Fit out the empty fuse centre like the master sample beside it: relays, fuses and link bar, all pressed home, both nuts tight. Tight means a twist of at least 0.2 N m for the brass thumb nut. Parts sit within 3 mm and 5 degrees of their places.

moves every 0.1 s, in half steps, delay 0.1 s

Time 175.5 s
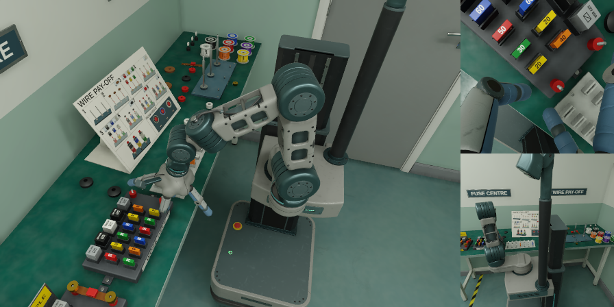C544 R464694398479597510525496597029t500476658i622500640m500524657r378500640e540594395

Rr499500499
Rr499500499
hold
B495500500
B486500500
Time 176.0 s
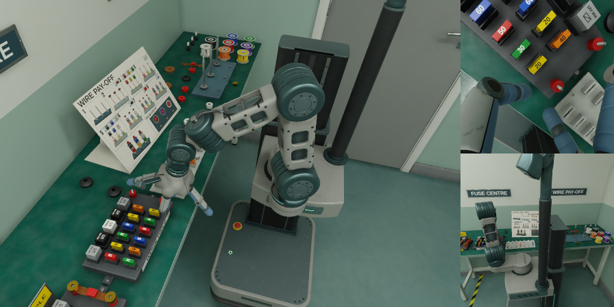C544 R464694398479597510525495597030t500476658i624500639m500524657r376500639e540594395

B475500500
B465500500
B456500500
B449500500
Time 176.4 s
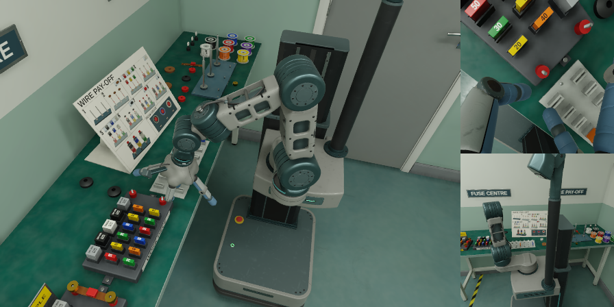C544 R467694410479597510525495597030t500476658i624500639m500524657r376500638e542594405

B443500500
B438500500
B435500500
B433500500
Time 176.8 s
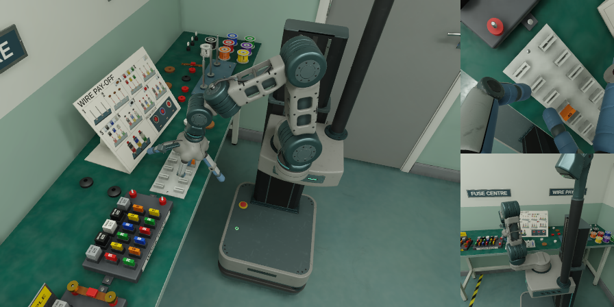C544 R473694435479597510525495597030t500476658i624500639m500524657r376500638e548594429

B433500500
B435500500
B439500500
B444500501
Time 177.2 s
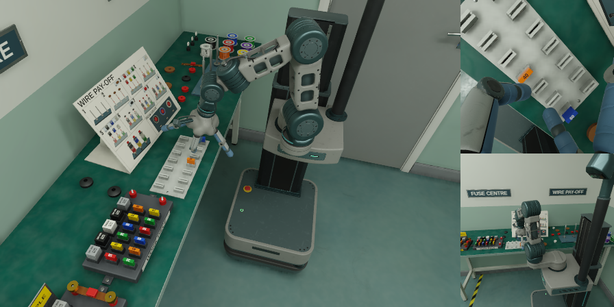C544 R480694463479597510525496597030t500476658i624500639m500524657r376500638e555594457

B450500501
B458500500
B467500500
B476500500
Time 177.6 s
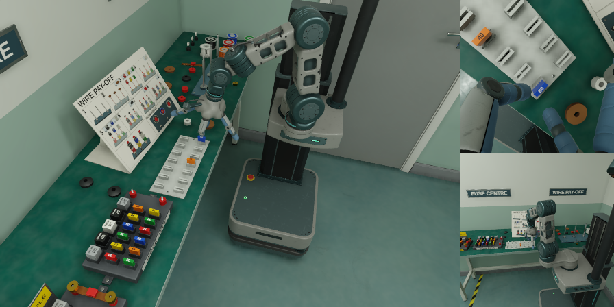C544 R485694483479597510525496597030t500476658i624500639m500524657r376500638e561594479

B486500500
hold
hold
hold
